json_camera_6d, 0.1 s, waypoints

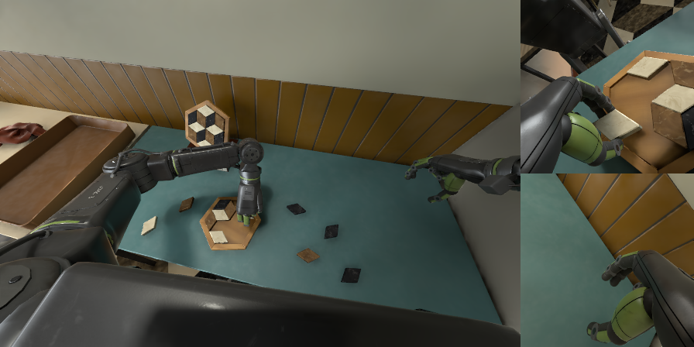R 444 35 476, 0 59 81, -23 -78 58, 61, tips 15 9 124, 24 84 126, 7 85 125, -10 40 66, -21 39 59. L -47 129 589, 1 52 85, 6 -85 52, 34, tips 15 -22 125, 24 -71 126, 6 -72 125, -10 -41 58, -21 -40 52. Base. Head 7 54. Camera 624, 0 -58 -81
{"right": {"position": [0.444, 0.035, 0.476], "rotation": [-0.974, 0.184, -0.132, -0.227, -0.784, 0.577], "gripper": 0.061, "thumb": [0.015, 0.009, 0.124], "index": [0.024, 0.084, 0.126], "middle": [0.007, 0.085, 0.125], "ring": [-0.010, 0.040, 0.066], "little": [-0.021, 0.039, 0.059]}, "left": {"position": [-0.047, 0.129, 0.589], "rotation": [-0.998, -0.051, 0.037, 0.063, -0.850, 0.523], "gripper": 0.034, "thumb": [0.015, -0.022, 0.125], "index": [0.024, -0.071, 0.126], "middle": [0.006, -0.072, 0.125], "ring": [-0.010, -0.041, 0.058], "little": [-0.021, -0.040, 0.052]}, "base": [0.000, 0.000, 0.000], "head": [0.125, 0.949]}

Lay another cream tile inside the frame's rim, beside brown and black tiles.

{"right": {"position": [0.444, 0.035, 0.477], "rotation": [-0.973, 0.186, -0.135, -0.230, -0.783, 0.577], "gripper": 0.061, "thumb": [0.015, 0.009, 0.125], "index": [0.024, 0.085, 0.126], "middle": [0.007, 0.085, 0.126], "ring": [-0.010, 0.040, 0.066], "little": [-0.021, 0.039, 0.059]}, "left": {"position": [-0.063, 0.103, 0.616], "rotation": [-0.998, -0.047, 0.031, 0.056, -0.854, 0.518], "gripper": 0.020, "thumb": [0.016, -0.035, 0.122], "index": [0.023, -0.065, 0.124], "middle": [0.006, -0.066, 0.123], "ring": [-0.010, -0.041, 0.058], "little": [-0.021, -0.040, 0.052]}, "base": [0.000, 0.000, 0.000], "head": [0.125, 0.966]}
